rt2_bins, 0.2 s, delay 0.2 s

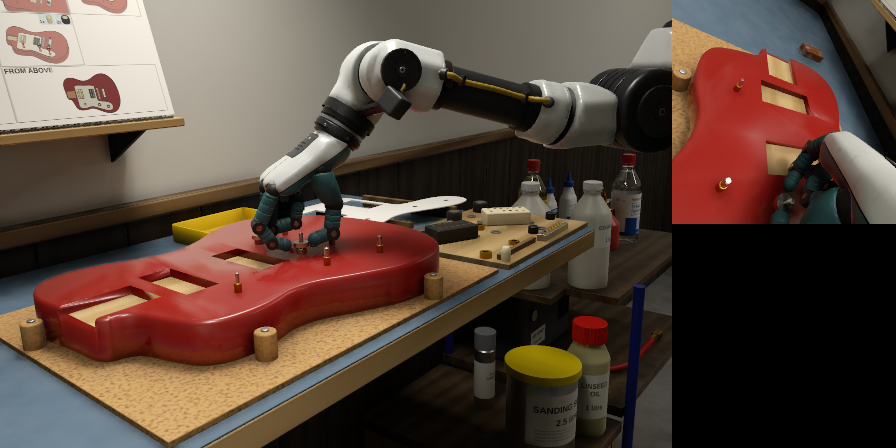R 627 -226 53, 0 0 -100, 100 10 0, 10, tips 18 30 106, 18 64 108, 7 45 69, -10 41 63, -22 41 56. Base. Camera 736 478 258, -21 -95 -24, -97 22 -4

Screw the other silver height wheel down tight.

0 128 128 128 128 128 128 246 128 130 128 128 125 128 128 128 128 128 128 128 128 128 128 128 128 128
